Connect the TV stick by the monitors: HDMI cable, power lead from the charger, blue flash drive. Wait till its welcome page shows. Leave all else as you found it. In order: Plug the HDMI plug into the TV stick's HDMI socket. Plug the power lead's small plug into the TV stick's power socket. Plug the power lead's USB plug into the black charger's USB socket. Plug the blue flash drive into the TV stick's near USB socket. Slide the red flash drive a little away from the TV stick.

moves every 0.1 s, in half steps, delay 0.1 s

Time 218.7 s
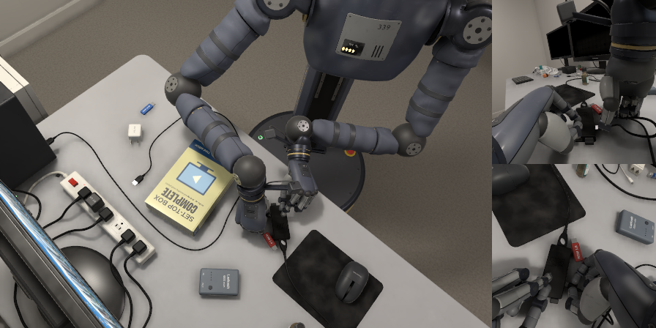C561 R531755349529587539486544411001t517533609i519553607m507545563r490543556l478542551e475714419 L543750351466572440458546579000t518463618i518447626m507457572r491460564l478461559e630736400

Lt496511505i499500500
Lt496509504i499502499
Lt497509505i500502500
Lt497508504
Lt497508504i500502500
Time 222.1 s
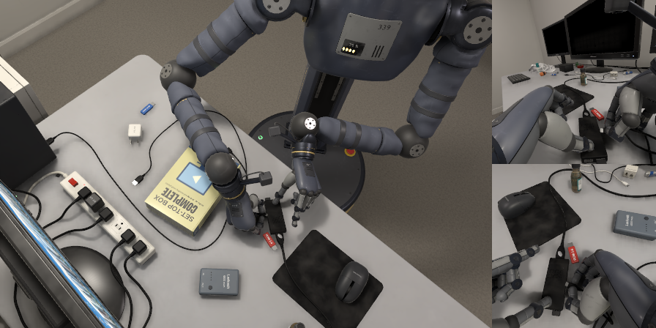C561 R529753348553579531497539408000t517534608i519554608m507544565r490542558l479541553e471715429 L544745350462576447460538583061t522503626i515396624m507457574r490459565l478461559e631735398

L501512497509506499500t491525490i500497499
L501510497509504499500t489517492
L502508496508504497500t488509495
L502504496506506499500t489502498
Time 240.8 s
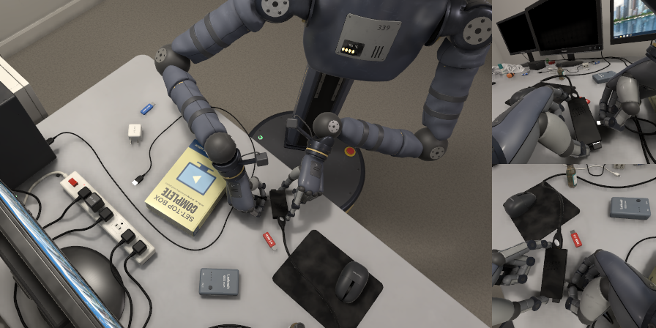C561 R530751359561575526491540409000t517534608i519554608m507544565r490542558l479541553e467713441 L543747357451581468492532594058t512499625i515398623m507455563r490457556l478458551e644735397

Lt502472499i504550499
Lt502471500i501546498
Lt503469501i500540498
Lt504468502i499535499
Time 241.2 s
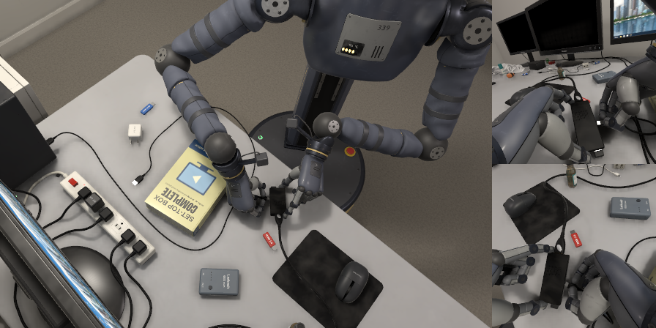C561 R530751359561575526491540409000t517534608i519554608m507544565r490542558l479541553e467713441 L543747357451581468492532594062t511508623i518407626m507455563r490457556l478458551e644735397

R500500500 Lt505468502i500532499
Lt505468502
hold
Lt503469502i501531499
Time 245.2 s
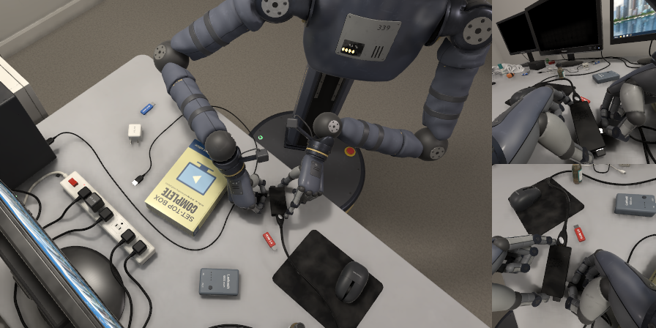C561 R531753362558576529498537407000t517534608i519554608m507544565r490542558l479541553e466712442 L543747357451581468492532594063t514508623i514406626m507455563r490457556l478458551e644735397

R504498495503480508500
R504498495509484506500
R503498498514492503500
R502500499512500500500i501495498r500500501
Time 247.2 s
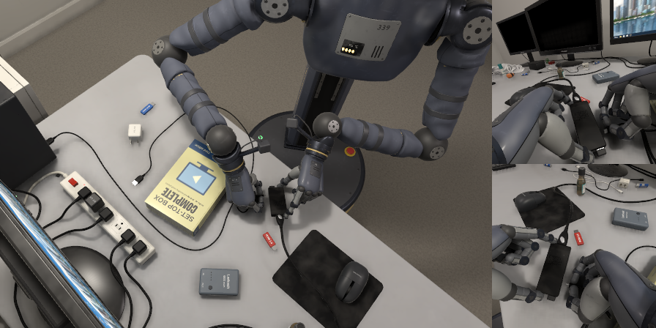C561 R529753362552584516496522402000t516536607i520553608m507545563r490543556l478541551e464711448 L543747357451581468492532594063t516508624i514406626m507455563r490457556l478458551e644735397

R498502504466514502500t501505497i501495497e518514562
R496502505469514503500t500504498i501496498
R496502505473514503500r500500501
R498504504478512502500 Lt500466502
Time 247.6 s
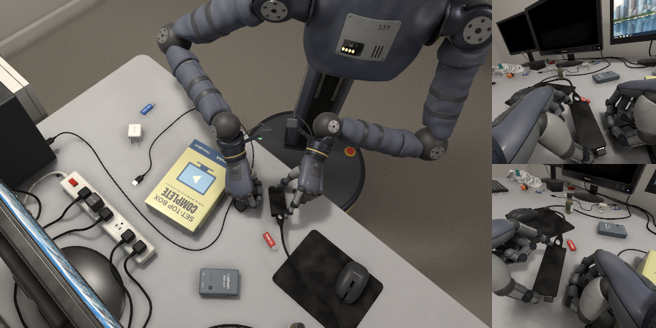C561 R527754362550585486483494402000t517536607i520553608m507545565r490542557l478541552e469714465 L543747357451581468492532594063t516508624i514406626m507455563r490457556l478458551e644735397

R499510503485508502500l500500501
R500514500492504503500i500496498m500499501e528522522
R500510500e520516513
Rt501505498
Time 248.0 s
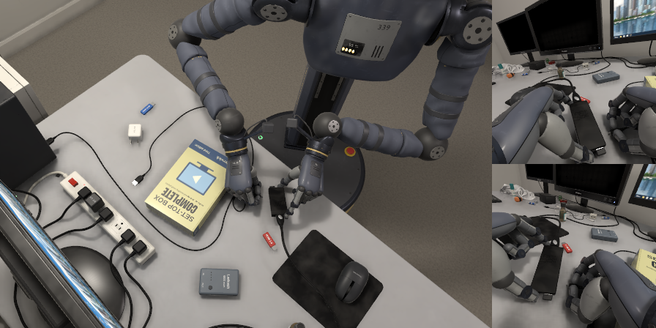C561 R527755361548584475478484404000t517536607i519553609m507544565r490542558l478541553e475718470 L543747357451581468492532594062t515508624i514406626m507455563r490457556l478458551e644735397

R500504500500500500500t501505497i501495497
Rt501506497i501494497m500501499r500500499l500500499
Rt501507497i501494496m500501498
Rt501508496i501493495r500501498
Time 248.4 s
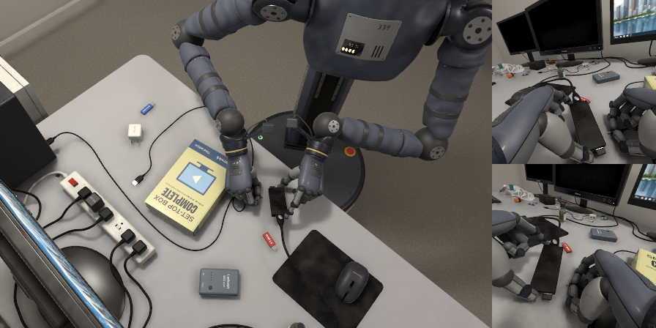C561 R527755362548584475478483404000t518536607i519553609m507544565r490542558l478541552e475719471 L543747357451581468492532594062t515508624i514406626m507455563r490457556l478458551e644735397

Ri501492495m500500498l500500499
hold
hold
hold
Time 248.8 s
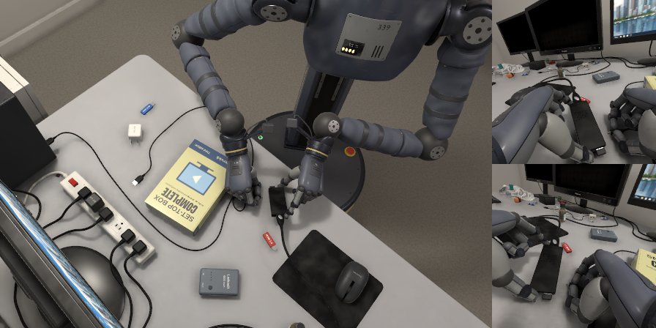C561 R527755362548584475478483404000t518536607i519554608m507545563r490543556l478541551e475719471 L543747357451581468492532594062t515508624i514406626m507455563r490457556l478458551e644735397

hold
hold
Lt500466501i503529500
hold
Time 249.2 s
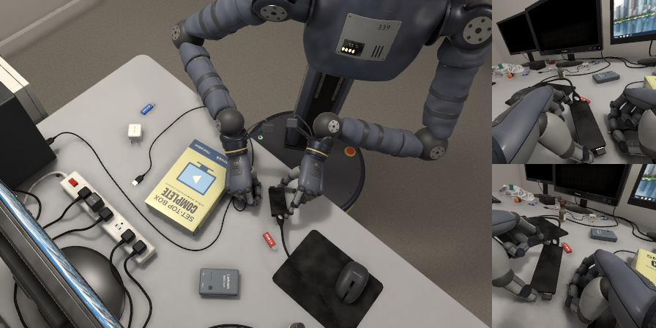C561 R527755361548584475478483404000t518536607i519554608m507545563r490543556l478541551e475719471 L543747357451581468492532594062t515508624i514406626m507455563r490457556l478458551e644735397

hold
hold
hold
hold
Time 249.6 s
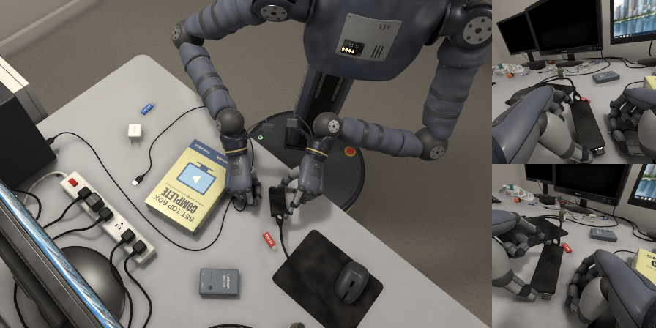C561 R527755361548584475478483404000t518536607i519554608m507545563r490543556l478541551e475719471 L543747357451581468492532594062t514507624i516405626m507455563r490457556l478458551e644735397

hold
hold
hold
hold
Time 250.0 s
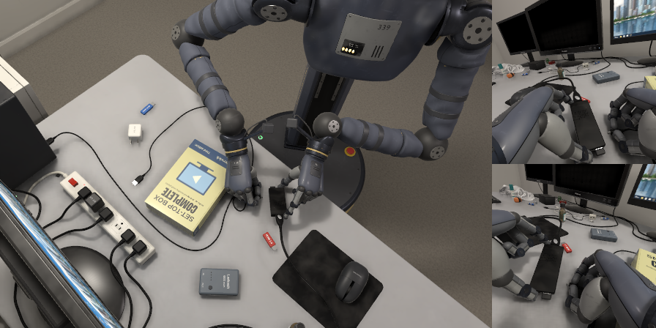C561 R527755361548584475478483404000t518536607i519554608m507545563r490543556l478541551e475719471 L543747357451581468492532594062t514507624i516405626m507455563r490457556l478458551e644735397

Lt502467501
R500504500504500500500t500507496i501493496
R500506500t500506497i501494497
R500506500507500500500t500505498i501495497
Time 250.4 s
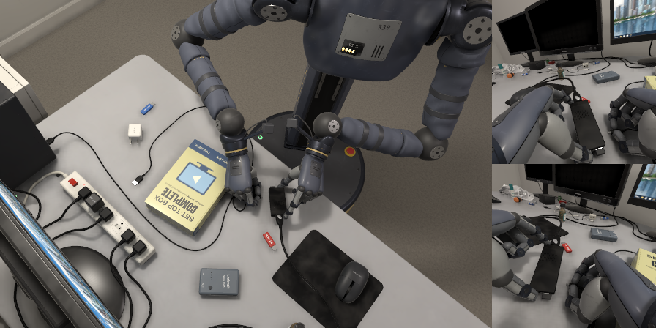C561 R527755361548584476478485404000t518536606i519554608m507545563r490543556l478541551e475719470 L543747357451581468492532594062t514507624i516405626m507455563r490457556l478458551e644735397

R500508500509500499500m500500501l501500500 Lt503466501i500530499
R500508500511500498500t500504498m500500502r500499501l501500501
R500508500512500500500i501496498r500499502
R500508500m500500502l501499502
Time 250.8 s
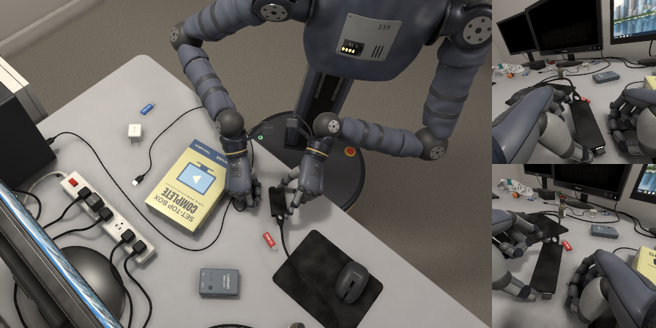C561 R527756362549585480478490403000t518536606i519554608m507545564r490542557l478541552e473718467 L543747357451581468492532594062t516506624i514404625m507455563r490457556l478458551e644735397

Rt500504499m500500502r500500502
hold
Rm500500502r500499501l500500501
hold
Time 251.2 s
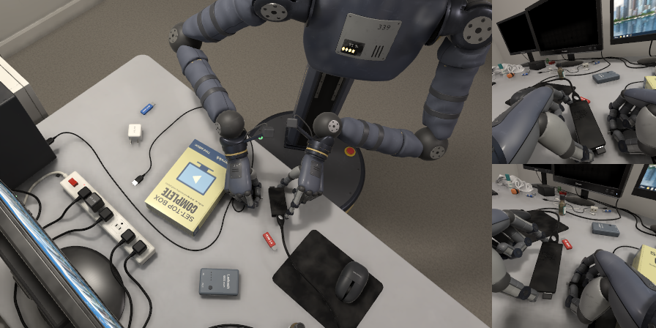C561 R527756362548586482478492403000t518536606i519554608m507544566r490542559l479540553e473718467 L543747357451581468492532594062t516506624i514404625m507455563r490457556l478458551e644735397

hold
Rr500500501
hold
Lt500466501
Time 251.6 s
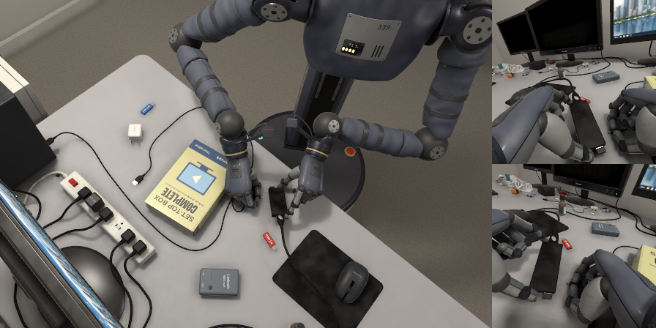C561 R527756362548586482478492403000t518536606i519554608m507544567r490541560l478540554e473718467 L543747357451581468492532594062t516506624i514404625m507455563r490457556l478458551e644735397

Rm500499501l500500501
hold
hold
hold
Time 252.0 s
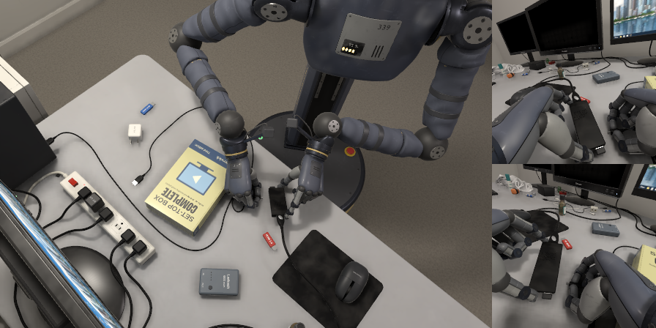C561 R527756362548586482478492403000t518536606i519554608m507544568r490541560l478540555e473718467 L543747357451581468492532594062t515506624i514404625m507455563r490457556l478458551e644735397

hold
hold
hold
hold
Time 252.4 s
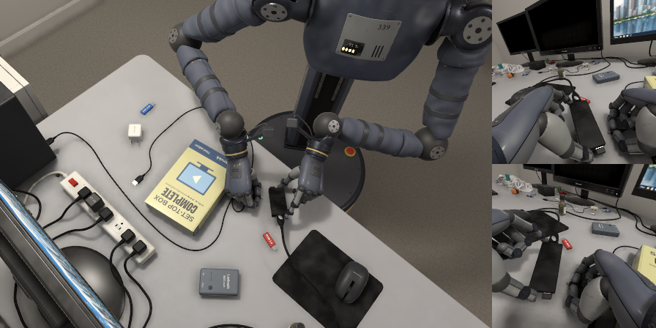C561 R527756362548586482478492403000t518536606i519554608m507543568r490541560l478540555e473718467 L543747357451581468492532594062t515506624i514404625m507455563r490457556l478458551e644735397

hold
hold
hold
Lt499466501i503531500
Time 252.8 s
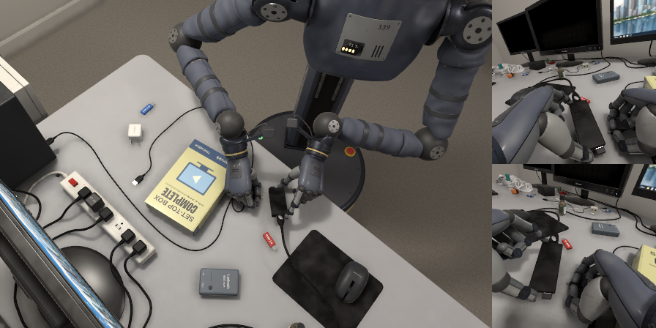C561 R527756362548586482478492403000t518536606i519554608m507543568r490541560l478540555e473718467 L543747357451581468492532594062t515506624i514404625m507455563r490457556l478458551e644735397

hold
Rt500506498i501494497l501500500
Rt501511495i502490494m500500499
Rt502515492i503486491m500501498r500501498l500500498 Lt503466501
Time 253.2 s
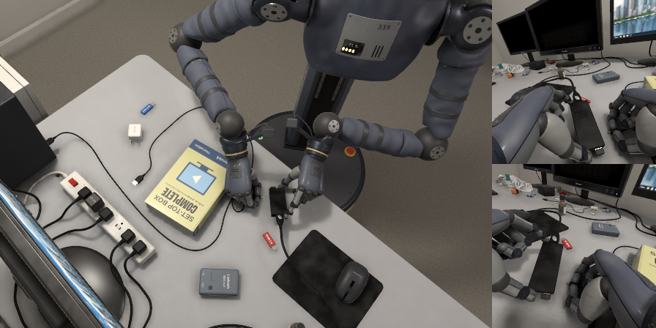C561 R527756362548586482478492403000t518536606i519554608m507543568r490541560l478540555e473718467 L543747357451581468492532594062t513506624i516404625m507455563r490457556l478458551e644735397

Rt501515492m500500497
Rm500500497r500501497l500501498
Rm500500497l500501498
Rr499501498
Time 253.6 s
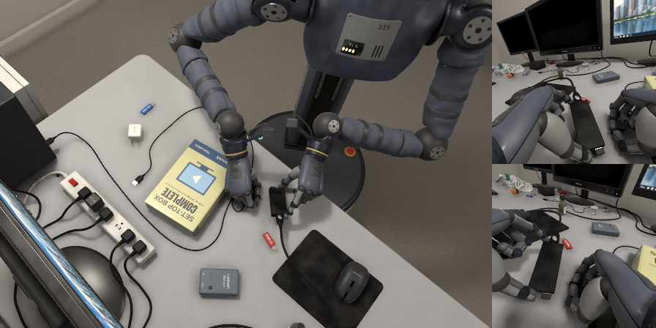C561 R527756362548586482478492403000t518537606i519554609m507544565r490543558l478541553e473718467 L543747357451581468492532594062t514506624i516404625m507455563r490457556l478458551e644735397

hold
hold
Lt503466501i500530500
hold
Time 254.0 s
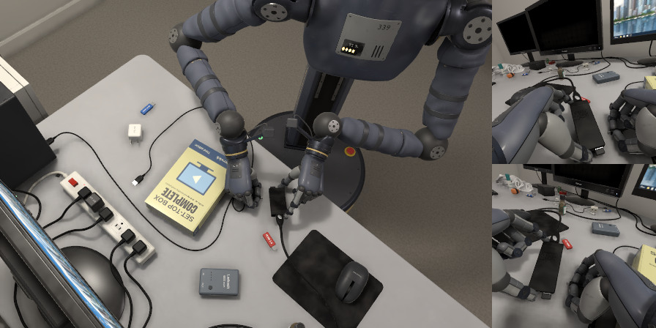C561 R527756362548586482478492403000t518537606i519554609m507544563r489543556l478541551e473718467 L543747357451581468492532594062t514506624i516404625m507455563r490457556l478458551e644735397

hold
hold
hold
hold
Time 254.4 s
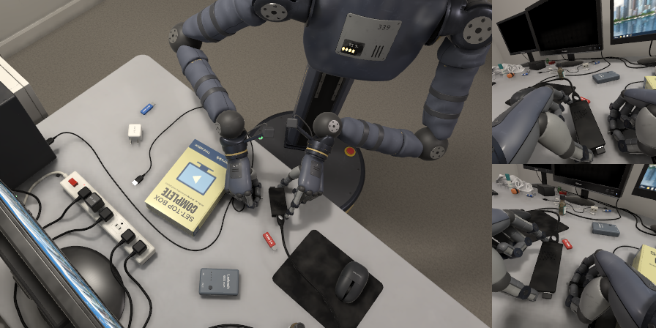C561 R527756362548586482478492403000t518537606i519554609m507544563r489543556l478541551e473718467 L543747357451581468492532594062t515506624i514404625m507455563r490457556l478458551e644735397

hold
hold
hold
hold
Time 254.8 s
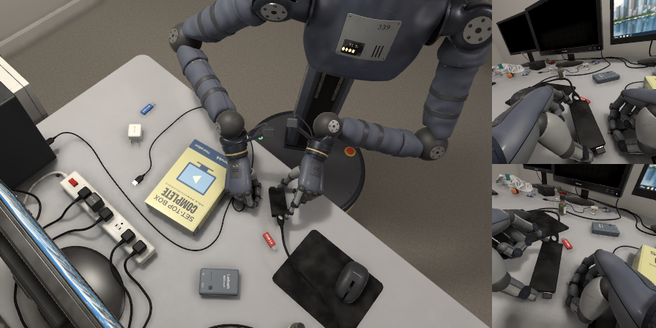C561 R527756362548586482478492403000t518537606i519554609m507544563r489543556l478541551e473718467 L543747357451581468492532594062t515506624i514404625m507455563r490457556l478458551e644735397

hold
hold
hold
hold
